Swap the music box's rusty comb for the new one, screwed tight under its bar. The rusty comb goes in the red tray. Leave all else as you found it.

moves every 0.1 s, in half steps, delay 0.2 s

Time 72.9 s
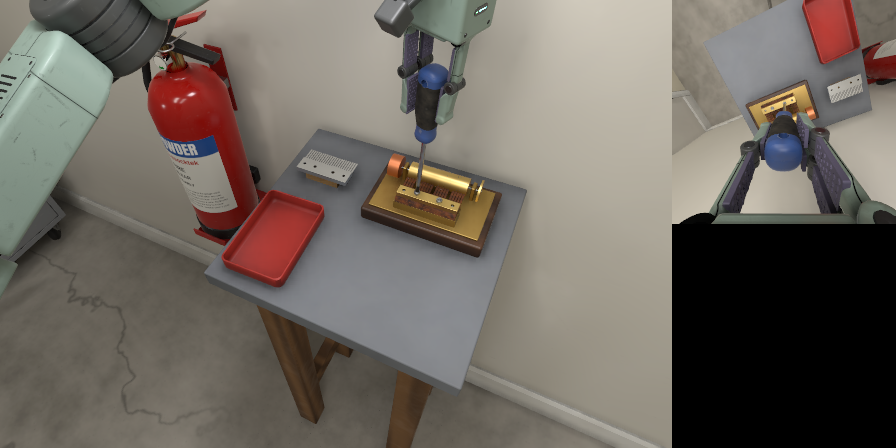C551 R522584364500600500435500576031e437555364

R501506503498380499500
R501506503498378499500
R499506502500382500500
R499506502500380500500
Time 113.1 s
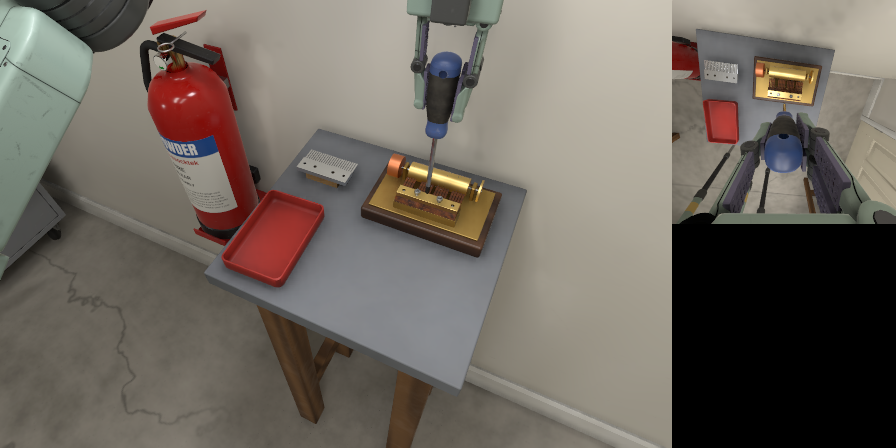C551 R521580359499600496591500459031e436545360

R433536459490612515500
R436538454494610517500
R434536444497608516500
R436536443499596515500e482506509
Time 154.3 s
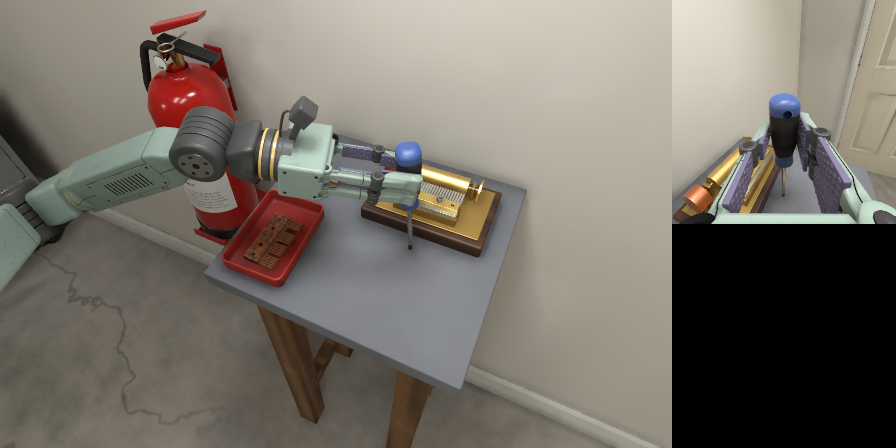C551 R513601350597519488488500401033e371626364

R503504499506500558500
R501504498506498558500
R501504498507498556500
R502504496507500556500
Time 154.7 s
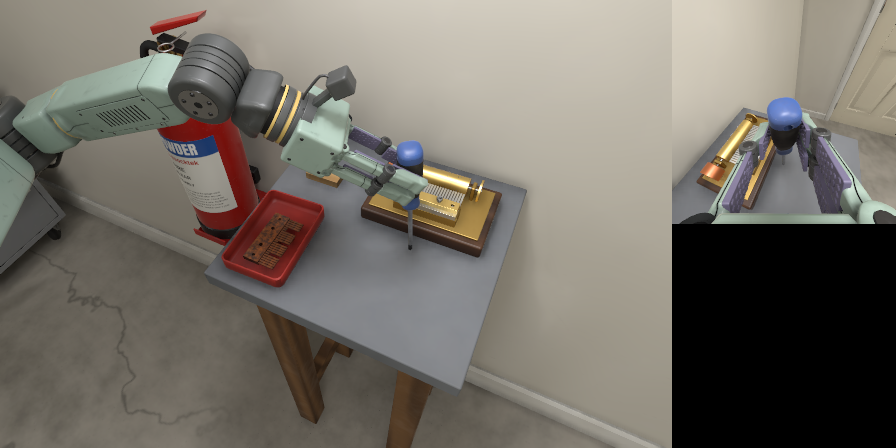C551 R514601350583555490487500401033e380598376

R504504497506500558500
R504504497507500556500
R501506498507500556500
R501506498507500556500
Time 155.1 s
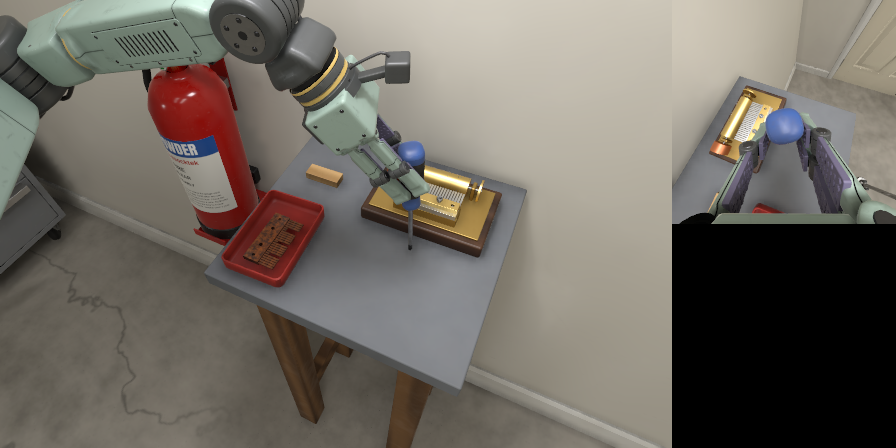C551 R514600350551586494488500401033e402569377

R503506499506500554500
R502504496505500545500
R499504497503498530490
R499506497501498516500
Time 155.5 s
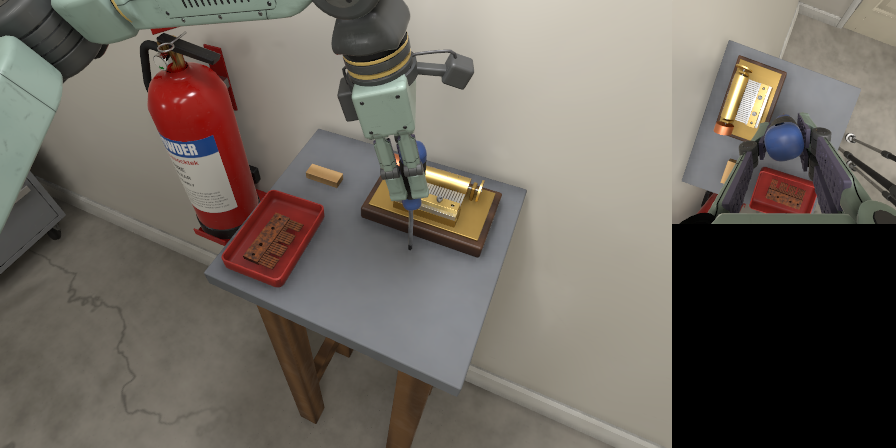C551 R515600350521598497487500401033e416559373

R498506499501500507500
hold
R500506500
hold
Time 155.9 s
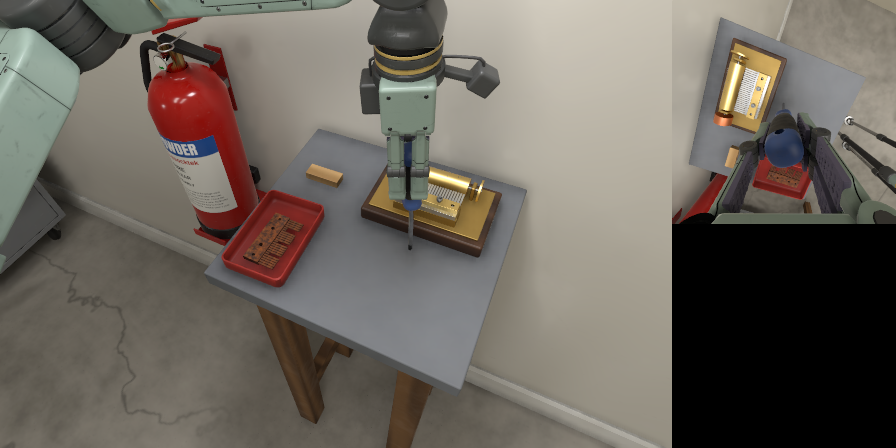C551 R515600349508600499488500401033e424556370

hold
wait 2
R502494496499476502500
R503480495501448503500
R506460492501418503500
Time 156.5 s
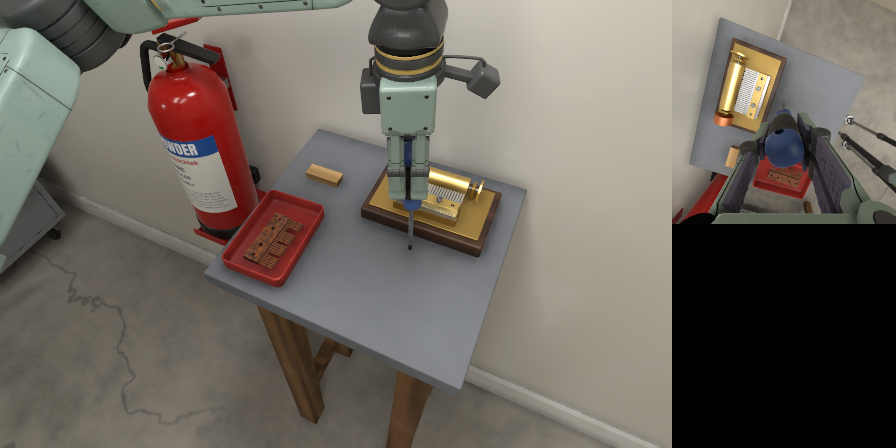C551 R515600349507600499489500401032e424555369

R508446488499398502500e523470480
R509440491498388504500e526474479
R511444496498386504500e528478478
R512446503498382504500e526476477
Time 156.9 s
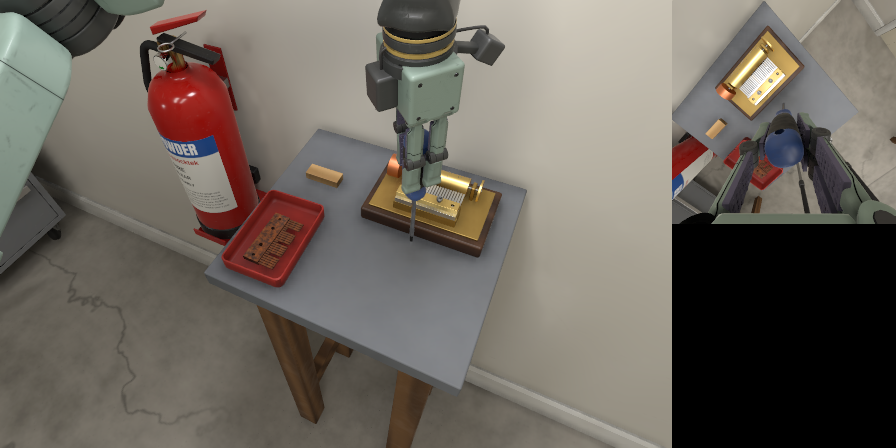C551 R516593348505600502541500409032e426549366

R513452510497386501500e520474476
R513462528497384501500e514470476
R515474543498384499500e517492488
R515482553498386499500e516502494
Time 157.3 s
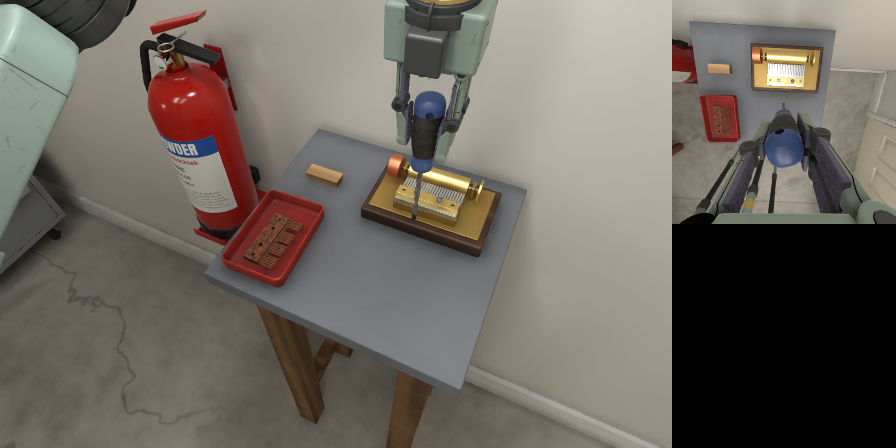C551 R518582349501600503595500469032e432544361

R513488557498390499500e512498493
R508490548498408499500
R506492534499432497500
R504496520501460498500
